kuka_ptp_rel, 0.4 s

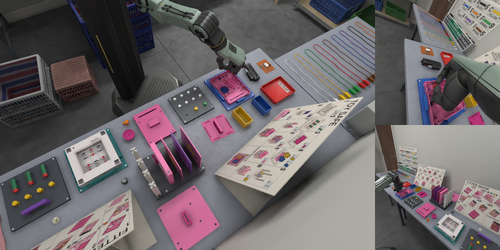R joints 28 5 102 23 -77 -38, 556 -151 54, 0 0 -100, 98 19 0, 0, tips 22 42 129, 25 66 131, 8 54 76, -13 51 67. Torso joints 713. Base. Camera 570 -810 770, -13 43 -89, 95 31 1

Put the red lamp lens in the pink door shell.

PTP_REL {A1 0.10, A2 0.41, A3 -1.57, A4 0.00, A5 -0.62, A6 0.63}
